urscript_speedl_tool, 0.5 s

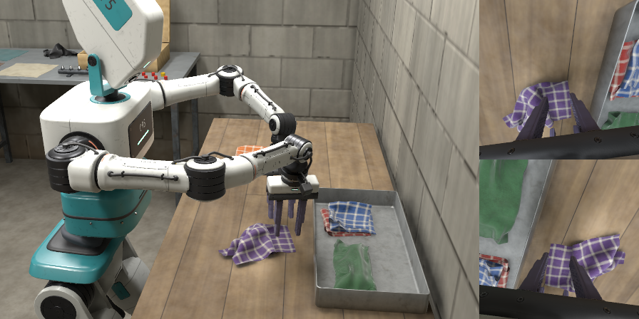R 130 812 1339, -5 99 13, -99 -3 -12, 46. L 118 812 1433, -1 97 -23, 99 4 12, 46. Base. Camera 876, 0 41 91, 100 0 0

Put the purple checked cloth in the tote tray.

speedl(in_tool([0.009, -0.011, 0.061, 0.02, -0.01, -0.01]), a=5) # right
rq_move(189) # right
speedl(in_tool([0.000, 0.000, 0.000, 0.00, 0.00, 0.00]), a=5) # left
rq_move(163) # left
set_base([0.000, 0.000, 0.000])
